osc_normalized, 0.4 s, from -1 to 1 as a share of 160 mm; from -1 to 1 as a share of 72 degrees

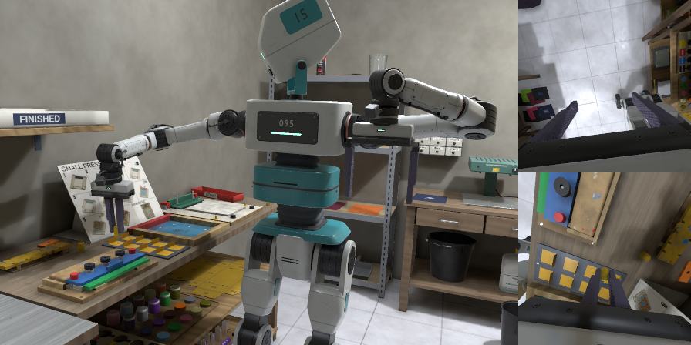R 344 -515 858, -14 -4 -99, 24 -97 0, 19. L 382 330 1078, 0 0 -100, 0 -100 0, 128. Base. Camera 1390 494 1275, -89 -42 -15, -43 90 3

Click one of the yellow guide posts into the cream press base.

[0.000, 0.000, 0.000, 0.000, 0.000, 0.000, 1.00, 0.000, 0.000, 0.000, 0.000, 0.000, 0.000, -1.00, -0.314, 0.000, 0.004]
